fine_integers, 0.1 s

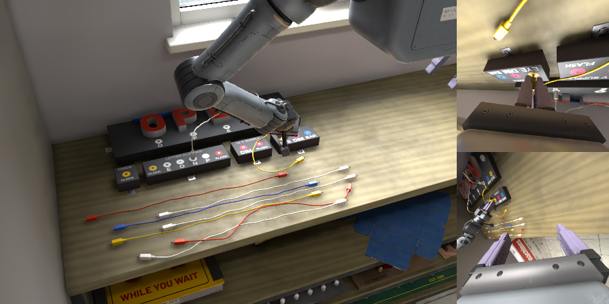R 210 -319 240, 13 51 -85, -18 -83 -53, 94. L 370 112 30, 55 -33 -77, 50 86 0, 11. Base. Camera -694 687 897, 74 -27 -62, -34 -94 0
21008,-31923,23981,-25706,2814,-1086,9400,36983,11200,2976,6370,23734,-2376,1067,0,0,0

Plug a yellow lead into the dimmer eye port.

20951,-31946,23965,-25709,2818,-1079,9400,36257,11456,1600,6557,24057,-2261,0,-3,-3,0
